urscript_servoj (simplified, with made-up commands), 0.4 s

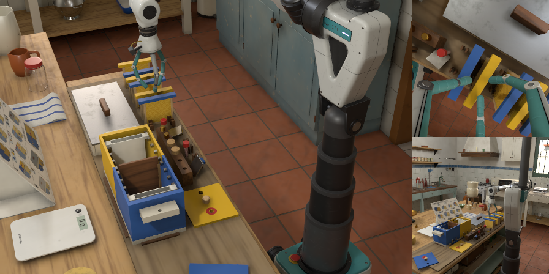R joints 56 95 -70 92 -87 76 -85, 369 -579 143, -1 1 -100, -15 -99 -1, 38, tips 0 -26 200, 22 13 199, -22 13 199. Torso joints 425. Base. Camera 1084 1137 1212, -39 -72 -57, -87 48 -2
servoj([0.9716, 1.6637, -1.2186, 1.5999, -1.5198, 1.3211, -1.4824])
rq_move(200)
set_thumb([0.000, -0.026, 0.200])
set_index([0.022, 0.013, 0.199])
set_middle([-0.022, 0.013, 0.199])
set_torso([0.425])
set_base([0.000, 0.000, 0.0000])

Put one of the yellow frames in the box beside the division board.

servoj([0.9636, 1.6718, -1.2236, 1.5868, -1.5166, 1.3093, -1.5034])
rq_move(199)
set_base([0.000, 0.000, -0.0004])
